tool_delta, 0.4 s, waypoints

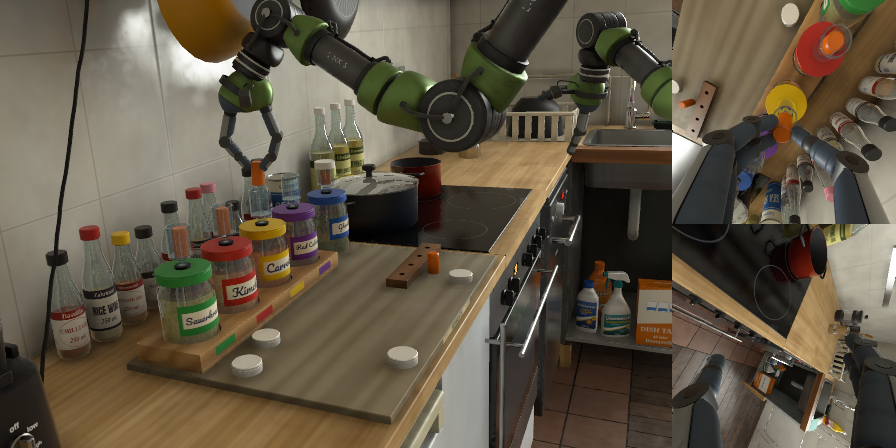R 502 230 1512, -24 65 72, -21 -76 62, 126, tips 0 -75 146, 12 74 147, -12 74 147. L -151 205 1107, 4 100 0, -100 4 -2, 13, tips 0 15 145, 12 -15 147, -12 -14 147. Base. Camera 460, -2 28 96, 100 6 0

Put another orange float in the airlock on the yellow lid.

R500500500i500500500m500500500 L500503531504500500487t500492497i500507497m500507498 B500500500
